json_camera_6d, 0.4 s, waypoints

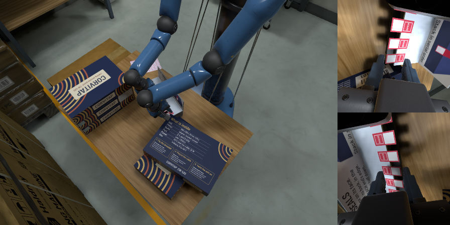R -79 -96 1155, 39 26 88, -78 61 16, 36. L -12 2 1096, 38 26 88, 78 -61 -16, 36. Base. Camera 1694, -1 -50 -86
{"right": {"position": [-0.079, -0.096, 1.155], "rotation": [0.499, 0.748, -0.439, -0.776, 0.610, 0.158], "gripper": 0.036}, "left": {"position": [-0.012, 0.002, 1.096], "rotation": [-0.498, -0.748, 0.439, 0.777, -0.609, -0.157], "gripper": 0.036}, "base": [0.000, 0.000, 0.000]}

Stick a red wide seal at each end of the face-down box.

{"right": {"position": [-0.071, -0.091, 1.172], "rotation": [0.498, 0.748, -0.438, -0.745, 0.628, 0.225], "gripper": 0.036}, "left": {"position": [-0.005, 0.008, 1.114], "rotation": [-0.498, -0.751, 0.434, 0.747, -0.626, -0.226], "gripper": 0.036}, "base": [0.000, 0.000, 0.000]}
